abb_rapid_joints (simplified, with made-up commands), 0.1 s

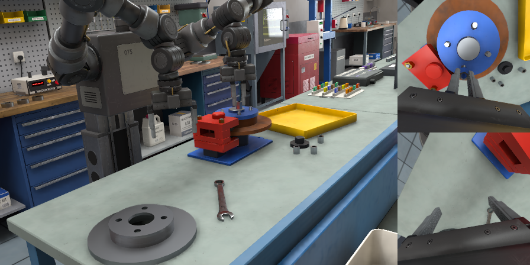R joints 128 19 -125 127 -53 17 -131, 420 -160 140, 0 -1 -100, 59 80 -1, 110. L joints 119 17 -107 114 -71 22 142, 458 115 172, 0 0 -100, 70 71 0, 18. Torso joints 710. Base. Camera 1211 -940 459, -64 71 -29, 76 65 -7
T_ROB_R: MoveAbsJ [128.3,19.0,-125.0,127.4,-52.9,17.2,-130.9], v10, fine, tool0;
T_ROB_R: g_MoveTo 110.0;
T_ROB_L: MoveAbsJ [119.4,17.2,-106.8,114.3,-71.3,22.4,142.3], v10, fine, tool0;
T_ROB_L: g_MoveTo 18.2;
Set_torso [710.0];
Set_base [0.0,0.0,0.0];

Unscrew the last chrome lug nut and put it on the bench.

T_ROB_R: MoveAbsJ [128.2,18.9,-125.0,127.3,-52.8,17.0,-130.9], v10, fine, tool0;
T_ROB_L: MoveAbsJ [122.1,17.4,-109.0,112.9,-69.9,24.8,136.9], v150, fine, tool0;
T_ROB_L: g_MoveTo 10.2;
Set_torso [711.3];
